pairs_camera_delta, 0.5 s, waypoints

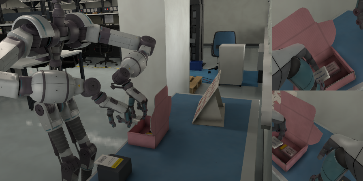R -74 169 1258, 10 87 48, 98 0 -21, 34, tips 21 20 153, 21 96 154, 9 54 93. L 15 146 1457, 4 96 28, -90 -9 43, 20, tips 22 -32 154, 22 -88 155, 9 -56 79. Base. Camera 714, -6 -95 -30

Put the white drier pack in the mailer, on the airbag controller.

R: position x=+1 y=-1 z=-1 rotation rx=+0.0 ry=+0.0 rz=-0.1 grip=-1 thumb thumb_x=+0 thumb_y=+0 thumb_z=-1 index index_x=+0 index_y=+0 index_z=+0 middle middle_x=+0 middle_y=+0 middle_z=+0 | L: position x=+34 y=+81 z=-21 rotation rx=+1.5 ry=-1.4 rz=-1.6 grip=-15 thumb thumb_x=+1 thumb_y=-12 thumb_z=-2 index index_x=+2 index_y=+12 index_z=-2 middle middle_x=+0 middle_y=+0 middle_z=+0 | base forward=+0 left=+0 turn_left=+0.0
